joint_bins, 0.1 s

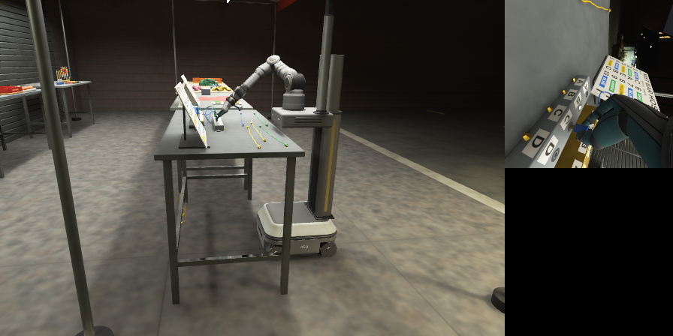R joints 78 63 62 119 -142 -3 5, 521 -56 882, 68 -17 -72, 24 97 0, 2, tips 13 29 105, 14 49 106, 5 38 52. Torso joints 577. Base. Camera 621 1943 1203, -15 -94 -31, -99 15 2

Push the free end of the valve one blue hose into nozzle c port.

128 128 128 128 128 128 128 0 128 128 128 128 128 128 128 128 128 128 128 128 128
